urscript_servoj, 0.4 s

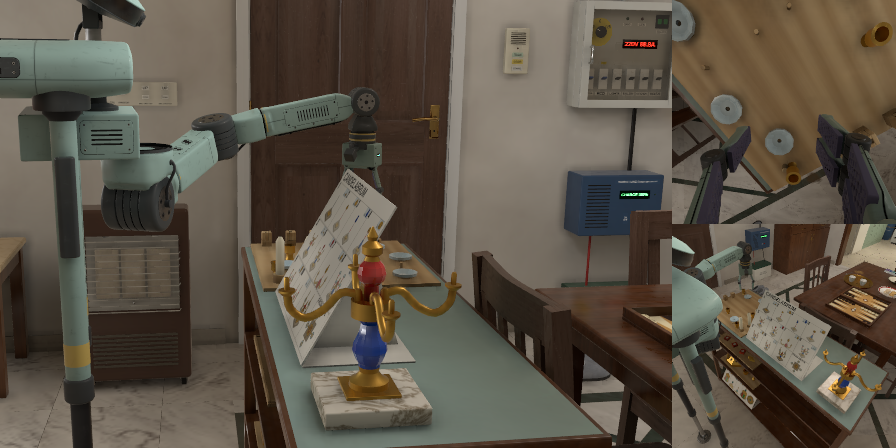R joints -63 104 83 66 79 102 126, 769 293 139, 0 -2 -100, -75 66 -1, 69. Torso joints 618. Base. Camera 139 -1622 515, 28 94 -21, 96 -28 2
servoj([-1.0975, 1.8090, 1.4486, 1.1559, 1.3807, 1.7758, 2.1940])
rq_move(108)
set_torso([0.618])
set_base([0.000, 0.000, 0.0000])

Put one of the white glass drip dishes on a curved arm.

servoj([-0.9308, 1.7492, 1.5247, 0.8114, 1.4646, 1.7177, 2.3807])
set_base([0.000, 0.000, -0.0001])
